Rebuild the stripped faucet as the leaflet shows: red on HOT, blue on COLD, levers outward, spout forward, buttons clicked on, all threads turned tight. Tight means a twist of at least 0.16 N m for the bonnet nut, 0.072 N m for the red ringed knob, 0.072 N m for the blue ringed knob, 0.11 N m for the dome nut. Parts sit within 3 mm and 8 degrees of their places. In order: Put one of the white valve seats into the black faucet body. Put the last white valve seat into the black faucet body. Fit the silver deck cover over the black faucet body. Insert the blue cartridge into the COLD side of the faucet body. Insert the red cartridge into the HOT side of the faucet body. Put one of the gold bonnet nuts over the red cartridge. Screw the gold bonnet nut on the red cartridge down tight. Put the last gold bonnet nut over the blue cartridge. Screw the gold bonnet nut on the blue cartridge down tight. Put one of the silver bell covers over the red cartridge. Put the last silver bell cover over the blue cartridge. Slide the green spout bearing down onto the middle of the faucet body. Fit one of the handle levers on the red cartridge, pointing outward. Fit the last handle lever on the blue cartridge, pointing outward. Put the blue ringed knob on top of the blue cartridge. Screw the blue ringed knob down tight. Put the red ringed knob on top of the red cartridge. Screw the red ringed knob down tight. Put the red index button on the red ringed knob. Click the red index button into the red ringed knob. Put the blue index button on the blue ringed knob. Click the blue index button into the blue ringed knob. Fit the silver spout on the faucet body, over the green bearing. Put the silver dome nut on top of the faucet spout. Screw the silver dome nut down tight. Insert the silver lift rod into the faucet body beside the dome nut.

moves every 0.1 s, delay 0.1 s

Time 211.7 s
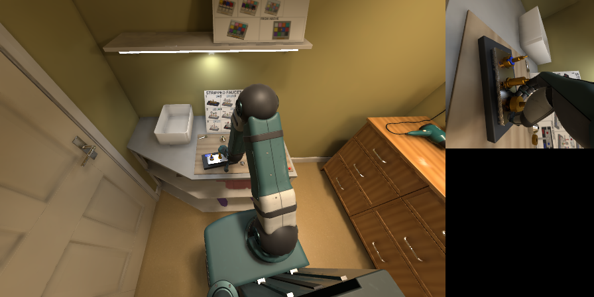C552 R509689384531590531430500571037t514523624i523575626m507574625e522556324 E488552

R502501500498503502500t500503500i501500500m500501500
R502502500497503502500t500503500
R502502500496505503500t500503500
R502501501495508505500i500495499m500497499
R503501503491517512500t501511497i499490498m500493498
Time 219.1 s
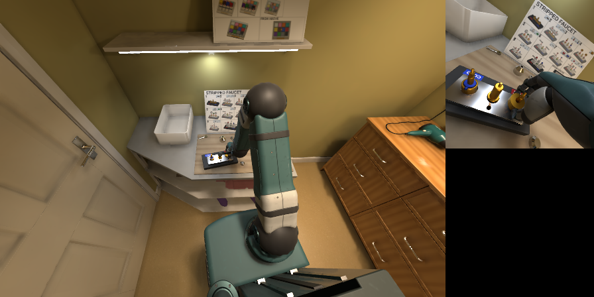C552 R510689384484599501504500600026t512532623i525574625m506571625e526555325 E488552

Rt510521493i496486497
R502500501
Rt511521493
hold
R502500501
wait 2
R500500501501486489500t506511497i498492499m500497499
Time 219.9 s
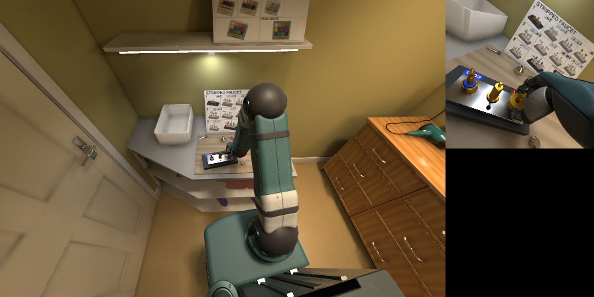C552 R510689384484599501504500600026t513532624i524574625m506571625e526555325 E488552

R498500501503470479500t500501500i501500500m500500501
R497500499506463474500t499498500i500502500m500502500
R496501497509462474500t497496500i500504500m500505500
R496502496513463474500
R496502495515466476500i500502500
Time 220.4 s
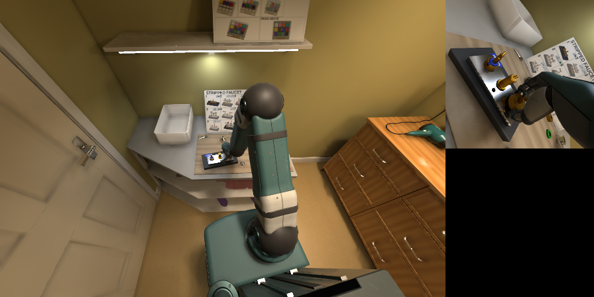C552 R510689384524596517445499583035t513527624i524578625m505575625e524555324 E488552

R498502496510479485500m500501500
R499502498504492494500
hold
Ri502501500
Rm500497500
hold
Rt503504500i500495500m501496500
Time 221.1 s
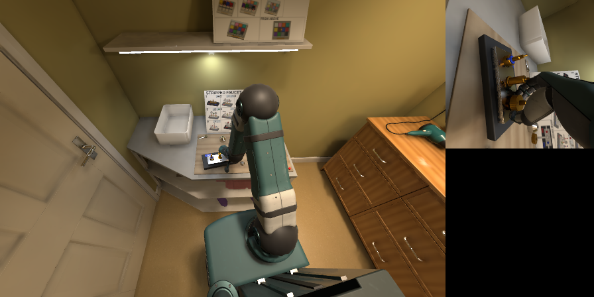C552 R510689384532589532430500571035t512527624i524579625m505575625e522556325 E488552

R501502500498502501500m501501500
R501502500497503502500
R502502499497503502500t501498500i500495500
R502502500497503502500i500495500
R502501500497505503500
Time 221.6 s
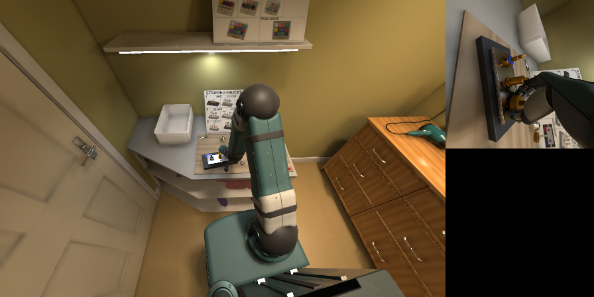C552 R510689384530591529432500573033t515528624i524576625m506576625e522556324 E488552

R503501501495508506500t501505499i500498500m500498500
R504501503490519513500t501514497i499494499m500494499
R505500504486531521500t502522493i499490498m500490497
R506500504488538526500t502521493i499489498m500489497
R507500503492540527500t503517495m500490498
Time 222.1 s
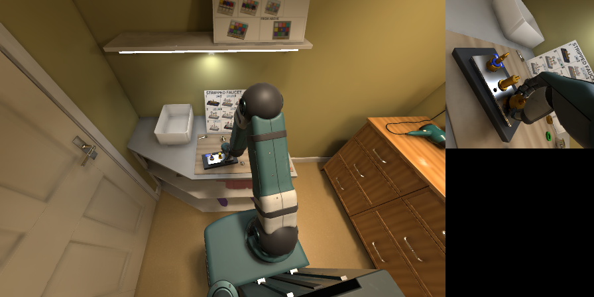C552 R510689384509599504467499594027t513532623i525574625m506573624e525555324 E488552

R507500501496540528500t505514496i498491498m500493499
R507501500499537527500t507516495i498490498m500493498
R504501499500523517500t508519493i498488497
R501500500t509519493i497487497
R500500501500501501500
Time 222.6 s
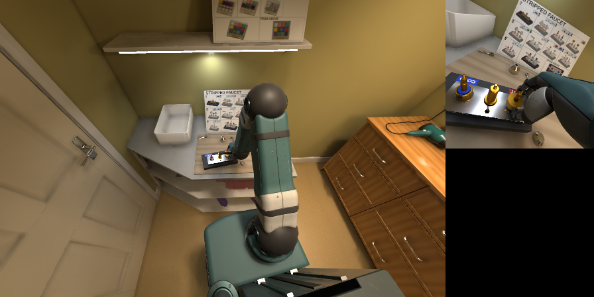C552 R511689383475597504516500599023t511534623i524574625m506569624e527556326 E488552

Rt510518494
hold
hold
R496499502500482487500t505509498i499493499m500498500
R494499502501465474500t499500500i501500500m500501500
R493499500504456469500t499498500i500502500m500503500
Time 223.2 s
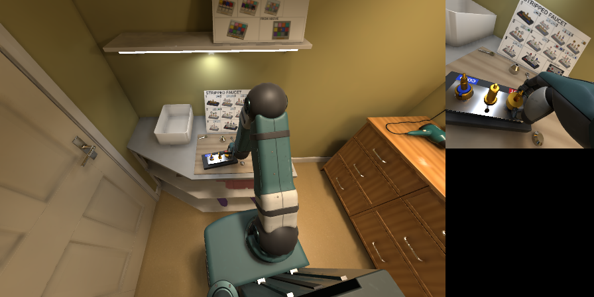C552 R511689384481598502508499600024t512533623i523574625m506569624e527555325 E488552

R493500498508455469500t498497499i500503500m500505500
R494501496514456470500i500503500
R495502494517461473500
R497502496512476483500t500499500
R499502498504491493500
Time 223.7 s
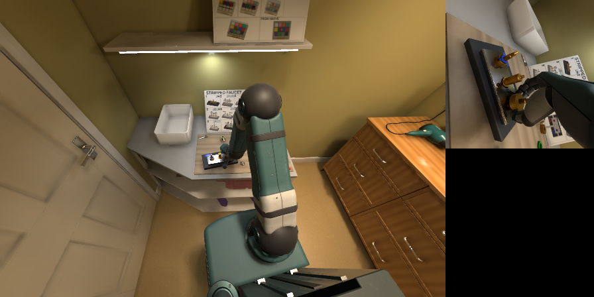C552 R510689384528593525436499577033t511529623i523579625m506575624e523555324 E488552

hold
hold
R500492499t501491501i501505500m501503500
R501482501t503489501i501506500m501505500
R504474508499503502500t503489501i500502500m500505501
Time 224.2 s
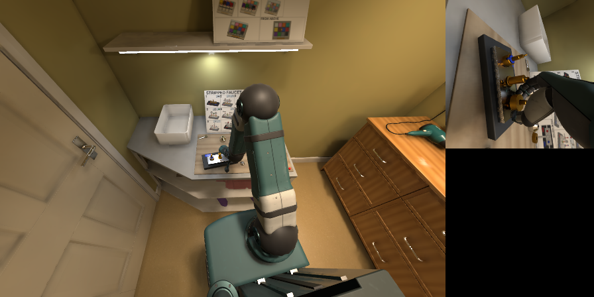C552 R510688383532590531430500571037t511527623i524580625m506577624e523555323 E488552

R508473517498507503500t503494501i500496500m500501501
R512482528497511506500t502497501i500495500m499498501
R516493535497514507500i500496500
R520501538496515508500t501499500
R522503539496516508500
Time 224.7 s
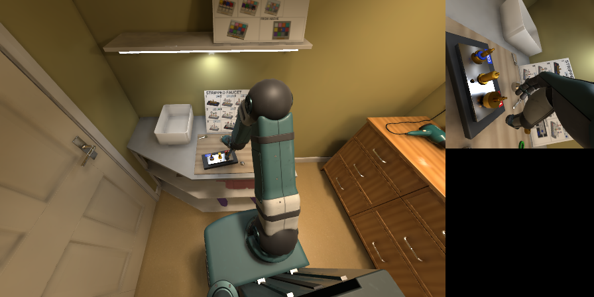C552 R516678395528594521444498583048t515516625i524579625m506578625e528552321 E488552

R524503538497516508500
R525503537498515508500
R527502536498515507500
R528502536498515507500
R529503536498516508500
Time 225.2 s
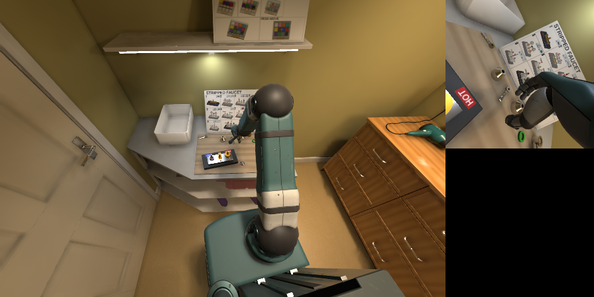C552 R527680413520598510467497594048t515515624i524578625m506578625e533558329 E488552

R531503535498516508500
R533503534498516508500
R534504533499515507500
R533507531499515507500
R530509527499513506500
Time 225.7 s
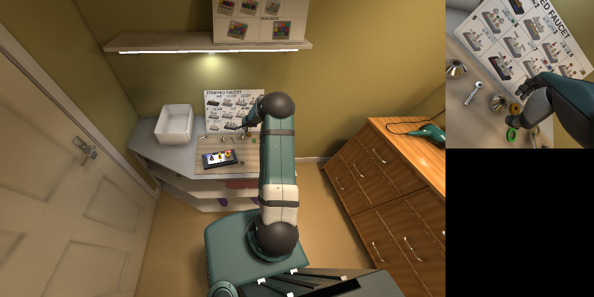C552 R544682432506600501498499600048t515515624i524578625m506578625e542572339 E488552

R522512518500509504500
R512513509501505502500
R505509503
hold
hold
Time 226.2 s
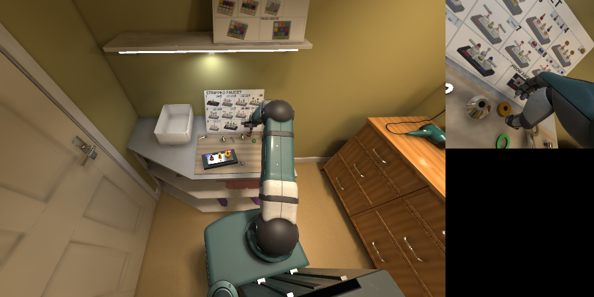C552 R551687439500600500510500599048t515515624i524578625m506578625e545578342 E488552

hold
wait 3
R498500499
hold
hold
hold
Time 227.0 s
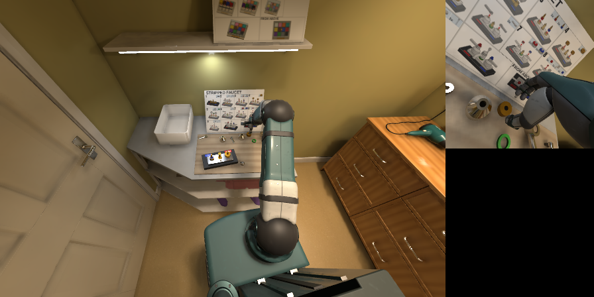C552 R551688439500600501510499599048t515515624i524578625m506578625e545578342 E488552

R500509500
R500518499
R501525499
R501525499
R500522500500500500500
